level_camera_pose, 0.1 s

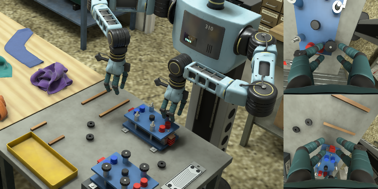R -16 980 1407, 0 100 0, 39 0 92, 27, tips 18 -22 131, 19 22 131, -19 22 131, -19 -21 131. L 207 1014 1309, 0 100 0, 55 0 84, 35, tips 18 26 131, 19 -26 131, -19 -25 131, -19 25 131. Base. Camera 1125, 5 58 81, 100 -9 0
R496745602500600500539500592027t500500500i500500500m500500500r500500500 L552754577500600500555500584035t500500500i500500500m500500500r500500500 B500500500

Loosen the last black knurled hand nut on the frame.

R496745602500600500539500592028 L549753575500600500594500535035r500499500
